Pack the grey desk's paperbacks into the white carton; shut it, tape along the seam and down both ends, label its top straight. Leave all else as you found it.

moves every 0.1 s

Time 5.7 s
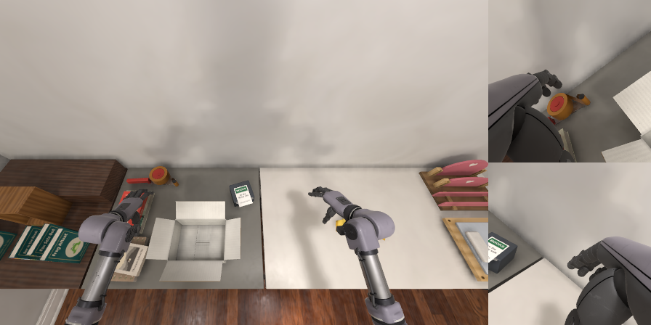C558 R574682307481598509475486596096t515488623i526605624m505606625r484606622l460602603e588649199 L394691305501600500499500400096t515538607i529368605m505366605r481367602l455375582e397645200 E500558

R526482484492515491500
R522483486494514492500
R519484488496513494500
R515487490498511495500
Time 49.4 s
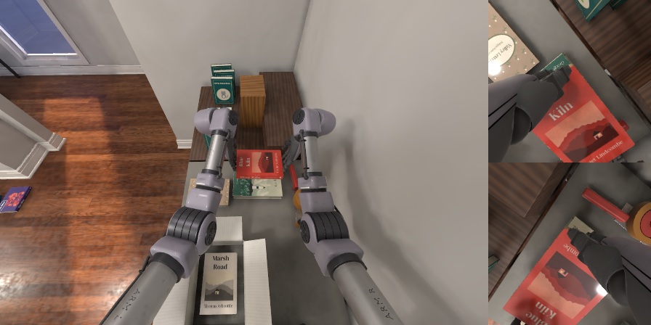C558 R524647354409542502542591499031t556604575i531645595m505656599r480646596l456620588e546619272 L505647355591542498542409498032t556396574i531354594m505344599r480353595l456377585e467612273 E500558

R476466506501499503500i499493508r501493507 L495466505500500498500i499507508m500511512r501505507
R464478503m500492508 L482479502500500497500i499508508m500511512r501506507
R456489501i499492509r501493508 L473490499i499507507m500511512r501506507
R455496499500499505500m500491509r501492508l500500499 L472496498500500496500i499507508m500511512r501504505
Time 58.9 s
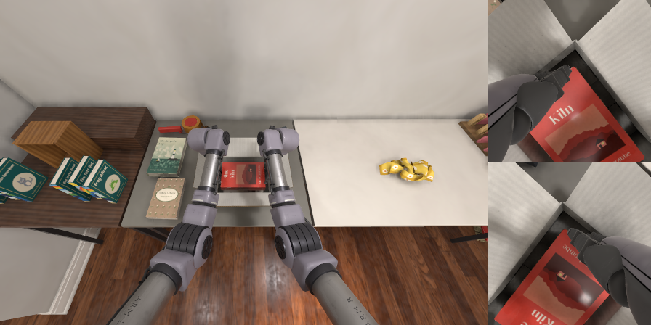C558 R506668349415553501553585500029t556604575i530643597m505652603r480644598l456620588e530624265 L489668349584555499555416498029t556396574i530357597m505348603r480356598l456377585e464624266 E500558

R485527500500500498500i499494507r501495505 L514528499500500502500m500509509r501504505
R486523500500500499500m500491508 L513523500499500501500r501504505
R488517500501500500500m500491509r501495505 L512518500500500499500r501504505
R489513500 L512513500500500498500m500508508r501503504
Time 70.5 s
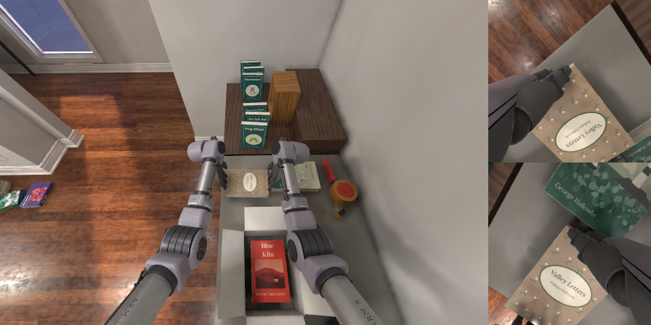C558 R512678347409541503541591498033t556604575i531647592m505657595r479649592l456621587e539629263 L493678347591541498541409499031t556396574i530355595m505345600r480354595l456377585e460627265 E500558

R493452508i499493509m500496505l500500499 L508452507500501497500i499506507r501505506
R492450508501500503500i499492510m500496506 L508450508m500507508r501506506
R492449509m500495507r501493508 L508449508500501497500i499506507
R492451508500499503500m500495507l499503496 L508450508r501506506
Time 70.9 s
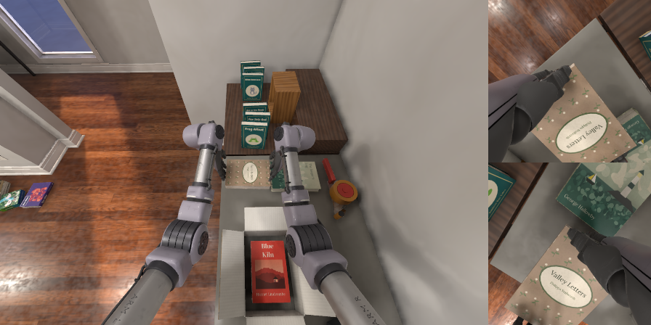C558 R512659350410542504542591499033t556604575i531647593m505656596r479648593l457619590e538626266 L493659350590543497543410499030t556396574i530356596m505346601r480355597l456377585e461622269 E500558

R492450508i499491510m500495507r501492508 L508450508m500508508r501506507
R490453510i499491510m500495507r501493508 L507453510501500496500
R487460512500499504500i499491510r501491510 L504460511
R482470516500498504500i499490511m500495507r501490511 L500471514500500496500m500508509
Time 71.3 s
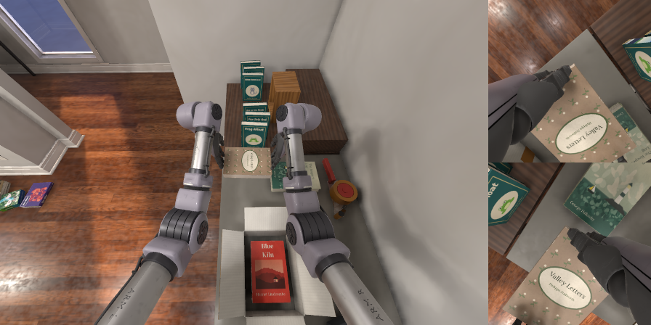C558 R511641354410544503544590498032t556604575i531645594m505656599r480647595l456620588e537617272 L492641354590544498544410499030t556396574i530356596m505346601r480355597l456377585e462615274 E500558

R479481519m500494507r501492509 L497481517500499495500
R482490513i499489511m500494508r501492509 L499490512500499495500
R487496505m500493508r501492509 Li499507507
hold
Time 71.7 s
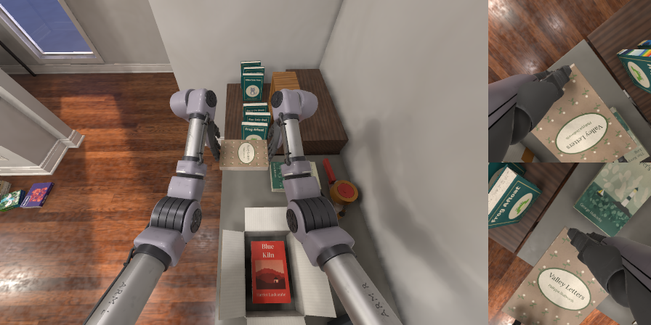C558 R508637359410544501544590499030t556604575i530644596m505655601r480645597l456620588e536609277 L489637359590544499544410500030t556396574i530356596m505346601r480355597l456377585e459609278 E500558

Ri499490510m500494506r501492509 L510499500r501507508
hold
Rm500494507 Li499507508m500509510
Rr501492508 Lr501506507
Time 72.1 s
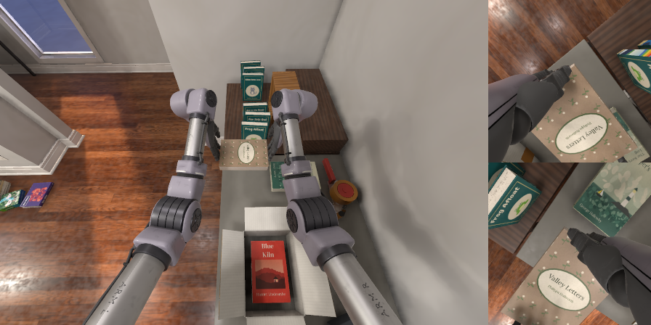C558 R508637359410544502544590499030t556604575i530643597m505654602r480645598l456620588e536608277 L489637359590544499544410500030t556396574i530356596m505345601r480354597l456377585e459608278 E500558

Rm500493507 Li499508508m500509509 B499504495
Lm500510510r501506506 B496511484
Rr501493507 Lr501507507 B493521471
Li499508508r501506506 B490530458
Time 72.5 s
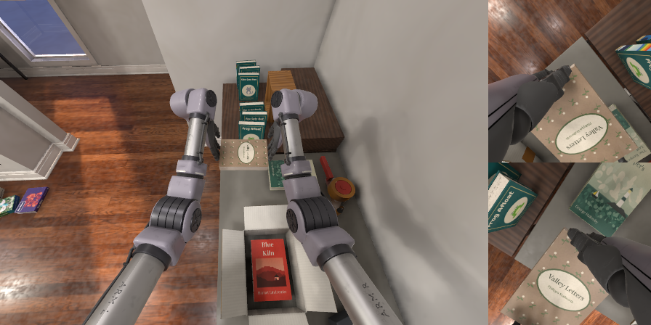C558 R509637359411545502545590499029t556604575i530643597m505653602r480644598l456620588e536608277 L489637359590544499544410500030t556396574i530357596m505346601r480355597l456377585e459608278 E500558

Lr501508508 B488538448
Ri499491509 Li499508509m500510510 B486545438
B484551430
B483555423
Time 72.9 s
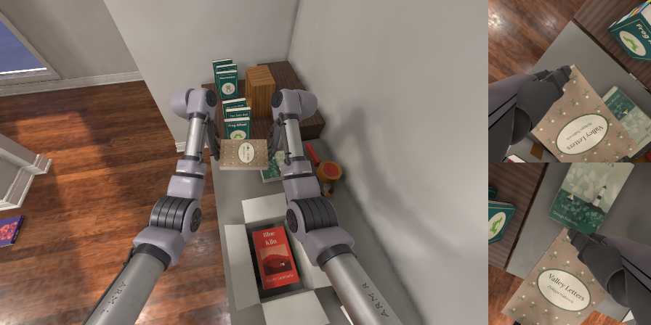C558 R509637359411545502545589499029t556604575i530643597m505653602r480645598l456620588e536609277 L489637359590544499544410500029t556396574i530357597m505347602r480356598l456377585e459608278 E500558

B483557421
R490498500 B483559419
Lr501507507 B483561416
B483559418
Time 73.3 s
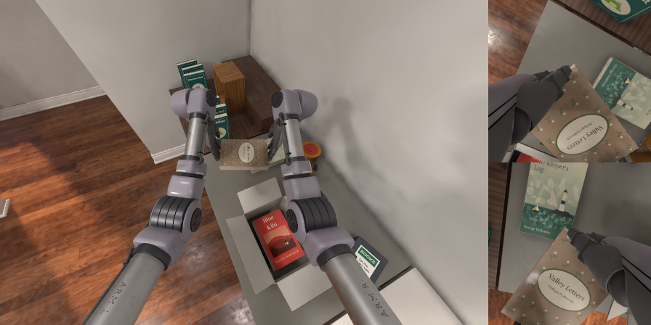C558 R508637359410544502544590499029t556604575i530643597m505653602r480645598l456620588e536609277 L488637359589545499545411500029t556396574i530357597m505347602r480356598l456377585e459608278 E500558

Rm500494507 B483557421
Ri499491509 B484552428
Li499508507 B486547435
Lr501506506 B488540445
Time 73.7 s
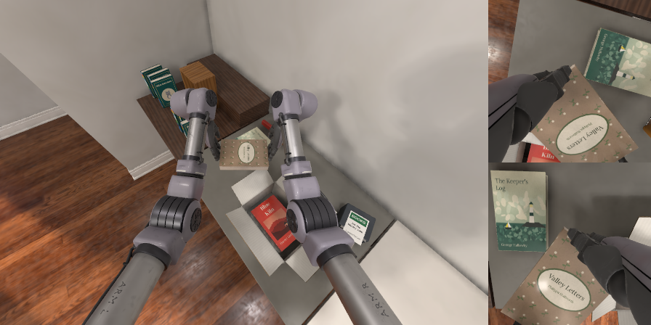C558 R508637359410545502544590499030t556604575i530643597m505654602r480645597l456620588e536609277 L489637359589545499545411500029t556396574i530357597m505347602r480356598l456377585e459608278 E500558

Rm500494506 B490532455
Li499508508 B492524467
Li499507508 B494515478
Rm500493507 Lr501506507
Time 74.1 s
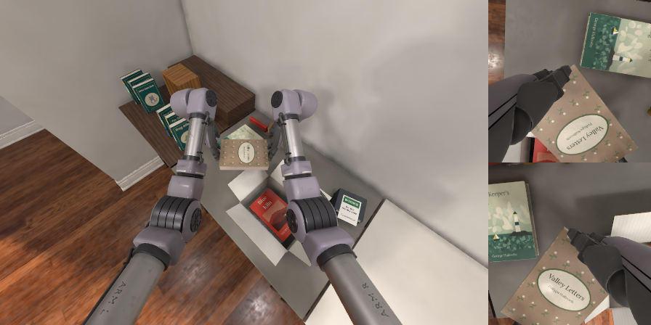C558 R508637359410544502544590499030t556604575i530643597m505654601r480645597l456620588e536609277 L488637359589545499545411500029t556396574i530357597m505347602r480356598l456377585e459608278 E500558

Li499508508
Li499508508r501506507
hold
Lr501506506
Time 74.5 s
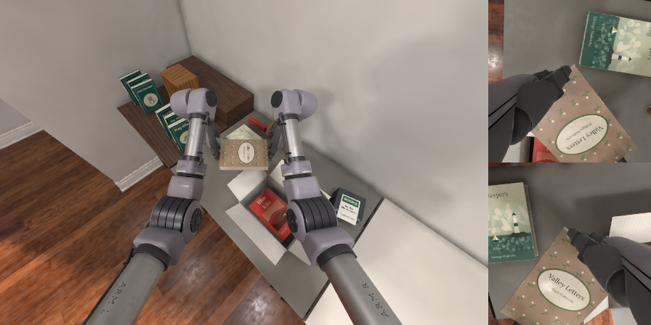C558 R509637359411545502545589499029t556604575i530643597m505653602r480645597l456620588e536609277 L489637359590545499545410500029t556396574i530357597m505347602r480355598l456377585e459608278 E500558

Lr501505505
hold
Li499507508r501506506
hold
hold
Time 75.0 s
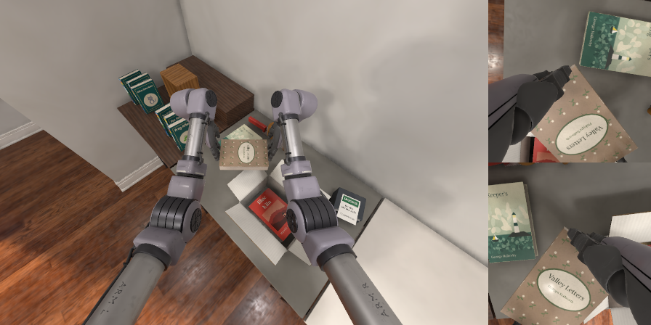C558 R508637359411545502545590499029t556604575i530643597m505653602r480645598l456620588e536608277 L489637359590545499545410500030t556396574i530357597m505347602r480355597l456377585e459608278 E500558

Li499507507
Li499506507 B499504494
Rm500493508 B496511484
Li499508507m500510509 B493521471
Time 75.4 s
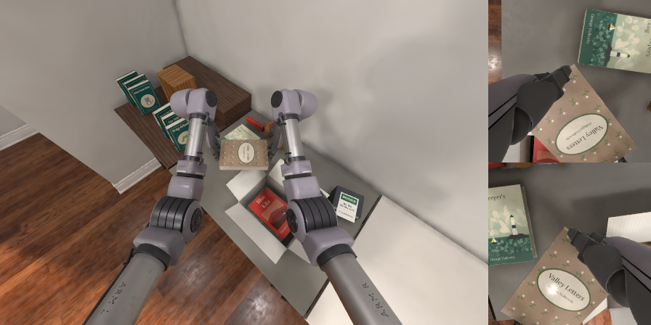C558 R509637359411545502545589499030t556604575i530643597m505654602r480645598l456620588e536609278 L489637359590544499544410500030t556396574i530356597m505346602r480355597l456377585e459608278 E500558

Ri499492509 Li499511510 B491529459
Li499510509 B489537448
Rm500493507 Li499507507m500511510 B487543439
Ri499491509r501492507 Lm500511510 B485549431
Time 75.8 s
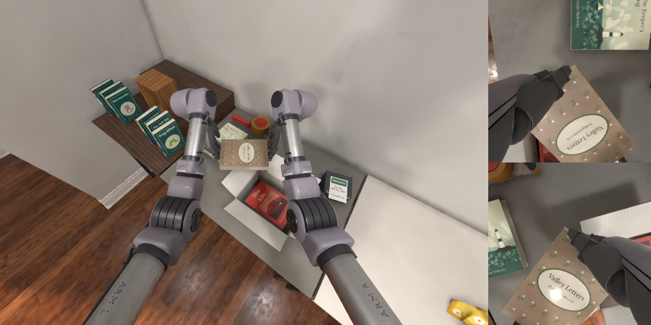C558 R509637359411545502545590499030t556604575i530644597m505654602r480645597l456620588e536609279 L489637359590545499545410500029t556396574i530357597m505347602r480356598l456377585e459608278 E500558

Ri499490510 B484553425
B484558419
Ri499491508r501491508 Lm500511511r501505506 B484558419
B484558418
